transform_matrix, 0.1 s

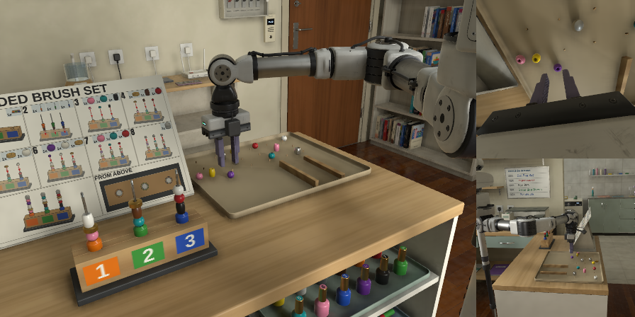R 754 126 57, 0 -2 -100, -1 -100 2, 28. Base. Camera -18 516 426, 81 -44 -39, -49 -87 -3
matrix: 1.000 -0.009 0.002 0.754 -0.009 -1.000 -0.017 0.126 0.003 0.017 -1.000 0.057; gripper: 0.028
base: 0.000 0.000 0.000

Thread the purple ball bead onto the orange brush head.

matrix: 1.000 0.000 0.008 0.758 0.000 -1.000 -0.022 0.122 0.009 0.022 -1.000 0.054
